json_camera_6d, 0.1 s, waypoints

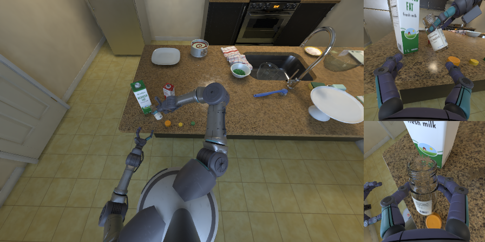R -159 -63 727, -66 15 74, 50 -65 57, 36, tips 0 -24 96, 8 23 97, -8 23 97. L -207 54 700, 21 -83 52, 98 18 -10, 66, tips 0 39 96, 8 -38 97, -8 -39 97. Camera 1603, 0 -50 -87
{"right": {"position": [-0.159, -0.063, 0.727], "rotation": [-0.568, -0.742, -0.355, 0.496, -0.653, 0.572], "gripper": 0.036, "thumb": [0.000, -0.024, 0.096], "index": [0.008, 0.023, 0.097], "middle": [-0.008, 0.023, 0.097]}, "left": {"position": [-0.207, 0.054, 0.700], "rotation": [0.011, -0.527, -0.850, 0.978, 0.182, -0.100], "gripper": 0.066, "thumb": [0.000, 0.039, 0.096], "index": [0.008, -0.038, 0.097], "middle": [-0.008, -0.039, 0.097]}}

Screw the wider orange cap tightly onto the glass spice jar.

{"right": {"position": [-0.166, -0.052, 0.717], "rotation": [-0.556, -0.641, -0.529, 0.307, -0.750, 0.586], "gripper": 0.022, "thumb": [0.000, -0.007, 0.091], "index": [0.008, 0.008, 0.093], "middle": [-0.008, 0.009, 0.094]}, "left": {"position": [-0.207, 0.053, 0.700], "rotation": [0.008, -0.530, -0.848, 0.977, 0.186, -0.107], "gripper": 0.067, "thumb": [0.000, 0.039, 0.095], "index": [0.008, -0.038, 0.097], "middle": [-0.008, -0.039, 0.097]}}
